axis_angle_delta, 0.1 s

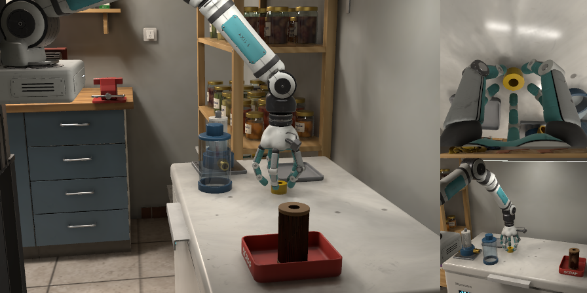R 673 -114 33, 0 0 -100, -69 72 0, 55, tips 0 -34 147, 34 -11 147, 21 29 147, -21 29 147, -35 -12 146. Base. Camera 315 -1400 445, 15 96 -23, 99 -16 0

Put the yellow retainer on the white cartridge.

position: 0.0 0.1 -0.9; rotation: 0.11 -0.98 -0.19 0.1; gripper: 4.5; thumb: 0.0 0.6 0.0; index: -0.5 0.2 0.0; middle: -0.3 -0.4 0.0; ring: 0.3 -0.4 0.0; little: 0.4 0.1 0.1
base: 0.0 0.0 0.0
